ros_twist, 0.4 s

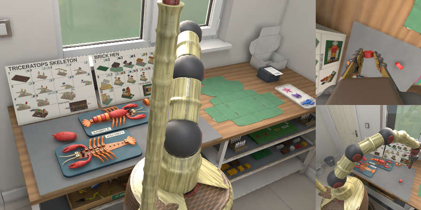R 551 -557 115, 1 -1 -100, -99 -14 -1, 34. Base. Camera -407 604 1000, 56 -61 -56, -69 -72 9

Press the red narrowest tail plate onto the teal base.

twist: {linear: {x: -0.061, y: 0.253, z: -0.002}, angular: {x: 0.00, y: 0.00, z: -0.36}}
gripper: {position: 0.000}
cmd_vel: {linear: {x: 0.000, y: 0.000}, angular: {z: 0.000}}
